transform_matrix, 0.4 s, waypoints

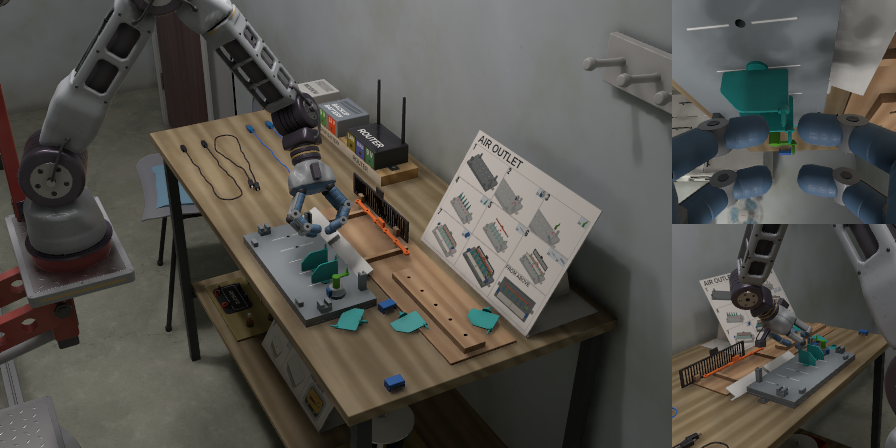R 757 -293 91, -8 -68 -73, 99 -10 -2, 16, tips 18 -16 130, 18 16 130, -18 16 130, -18 -16 130. Base. Camera 175 -1574 980, 37 77 -52, 90 -44 -1
matrix: 0.059 0.995 -0.083 0.757 0.728 -0.100 -0.678 -0.293 -0.683 -0.020 -0.730 0.091; gripper: 0.016; thumb: 0.018 -0.016 0.130; index: 0.018 0.016 0.130; middle: -0.018 0.016 0.130; ring: -0.018 -0.016 0.130
base: 0.000 0.000 0.000

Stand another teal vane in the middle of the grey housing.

matrix: 0.494 0.856 -0.153 0.757 0.666 -0.486 -0.567 -0.332 -0.559 0.178 -0.810 0.108; thumb: 0.018 -0.016 0.131; index: 0.018 0.015 0.130; ring: -0.018 -0.015 0.130
